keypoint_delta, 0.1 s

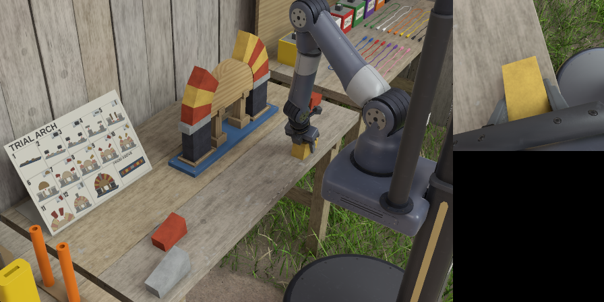R 295 1179 1644, 25 91 34, 81 0 -59, 50. Base. Camera 1197, 0 59 81, 100 -1 0

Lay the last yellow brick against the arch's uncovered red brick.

R499484500506500494491500505 B500500500
